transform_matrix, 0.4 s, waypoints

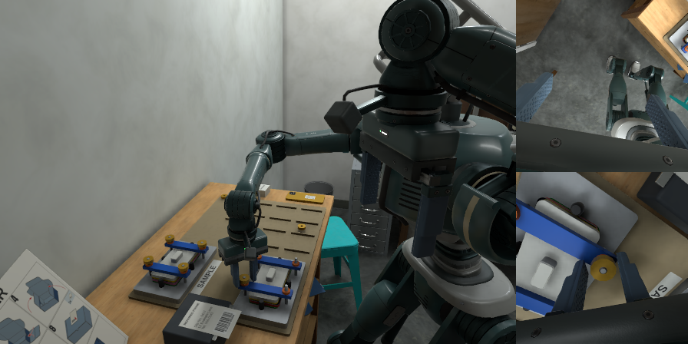R 474 -58 75, 0 0 -100, 96 28 0, 35. L 331 302 435, 0 0 -100, 0 -100 0, 110. Base. Camera 549 628 649, -16 -91 -39, -98 18 -3
right matrix: -0.284 0.959 0.004 0.474 0.959 0.284 -0.005 -0.058 -0.006 0.003 -1.000 0.075; gripper: 0.035
left matrix: 1.000 0.001 0.001 0.331 0.001 -1.000 0.000 0.302 0.001 0.000 -1.000 0.435; gripper: 0.110
base: 0.000 0.000 0.000

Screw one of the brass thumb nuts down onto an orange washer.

right matrix: -0.902 0.432 -0.003 0.475 0.432 0.902 -0.002 -0.059 0.002 -0.003 -1.000 0.074
